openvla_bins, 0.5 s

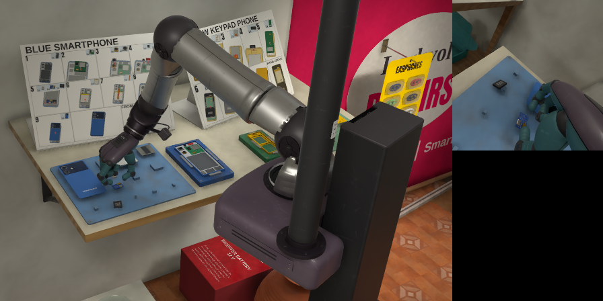R -289 86 1761, -9 86 51, -79 25 -57, 16, tips 17 25 107, 17 69 108, 7 43 74, -10 40 66, -21 39 60. Base. Camera 1042, 7 -85 -53

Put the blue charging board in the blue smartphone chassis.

128 134 132 128 127 128 42 128 128 128 128 128 128 128 128 128 128 128 128 128 128 128 128 128 128
